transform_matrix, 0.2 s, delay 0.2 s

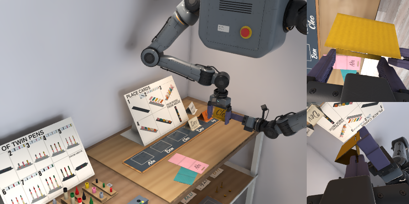R 129 57 240, 0 100 -1, -89 0 46, 5. L 94 118 219, 0 0 -100, 0 -100 0, 89. Base. Camera -1274 -601 1004, 70 58 -42, 65 -76 1
right matrix: -0.461 -0.888 0.002 0.129 -0.004 0.005 1.000 0.057 -0.888 0.461 -0.006 0.240; gripper: 0.005
left matrix: 1.000 -0.003 0.001 0.094 -0.003 -1.000 -0.003 0.118 0.001 0.003 -1.000 0.219; gripper: 0.089
base: 0.000 0.000 0.000

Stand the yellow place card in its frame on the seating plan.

right matrix: -0.652 -0.758 0.003 0.152 0.002 0.002 1.000 0.027 -0.758 0.652 0.000 0.231; gripper: 0.016
left matrix: 0.991 0.137 -0.006 0.096 0.137 -0.991 -0.003 0.137 -0.007 0.002 -1.000 0.209; gripper: 0.083
